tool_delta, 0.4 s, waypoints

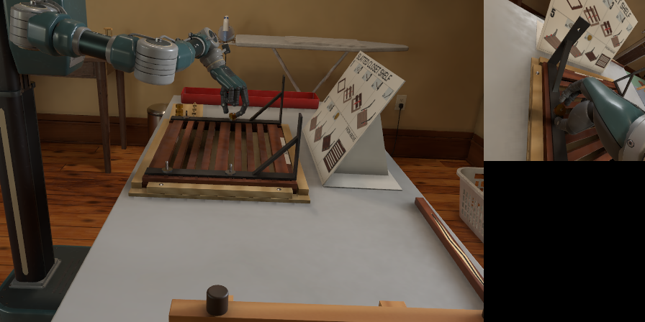R -8 393 1376, 0 100 0, 86 0 -50, 31, tips 14 23 125, 24 69 125, 6 69 125, -10 41 66, -21 40 59. Base. Camera 464, 2 38 93, 100 -5 0

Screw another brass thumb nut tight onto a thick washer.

R509438475500500484499t502501500i500501500m500501500r500499500l500499501 B500500500
